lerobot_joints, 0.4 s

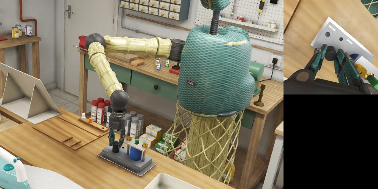R joints 97 30 70 100 -86 -74 40, 735 -40 101, -1 0 -100, -47 88 0, 33. Torso joints 693. Camera 1878 1053 1042, -70 -59 -39, -67 74 9
{"j1.pos": 97.4, "j2.pos": 30.2, "j3.pos": 70.4, "j4.pos": 100.5, "j5.pos": -86.2, "j6.pos": -73.6, "j7.pos": 40.2, "grip.pos": 30, "t1.pos": 692.5}

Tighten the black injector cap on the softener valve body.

{"j1.pos": 97.8, "j2.pos": 30.1, "j3.pos": 69.9, "j4.pos": 100.7, "j5.pos": -86.4, "j6.pos": -73.0, "j7.pos": 88.9, "grip.pos": 21, "t1.pos": 692.7}
